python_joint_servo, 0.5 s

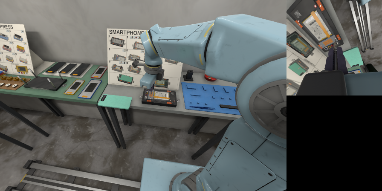R joints -34 4 -1 102 -26 88 115, 388 209 103, 0 -1 -100, -95 30 0, 7. Torso joints 257. Base. Head 8 46. Camera 19 196 426, 69 10 -72, 14 -99 0
arm.servo_j([-0.592, 0.073, -0.023, 1.786, -0.455, 1.532, 2.001])
arm.gripper.move(0.007)
torso.move(0.257)
base.move(0.000, 0.000, 0.000)
head.move(0.141, 0.802)

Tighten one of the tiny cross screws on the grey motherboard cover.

arm.servo_j([-0.546, 0.076, 0.039, 1.782, -0.464, 1.531, 1.018])
arm.gripper.move(0.000)
